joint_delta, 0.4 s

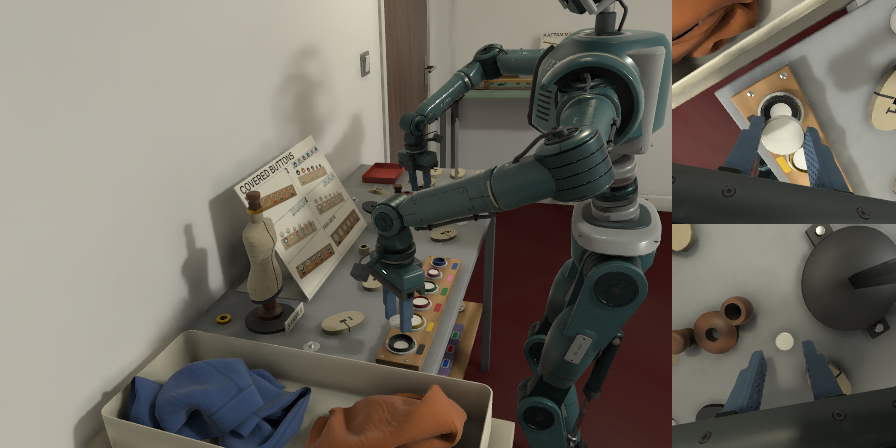R joints 89 37 -116 88 -92 72 -15, 479 -233 58, -6 -14 -99, -92 38 0, 38. L joints 82 91 -106 105 -96 67 -116, 334 486 79, 0 0 -100, 75 -66 0, 41. Torso joints 479. Base. Camera 66 1317 661, 38 -83 -40, -92 -38 -8

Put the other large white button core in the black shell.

R498500500498499498502500 L499500501499498503500490
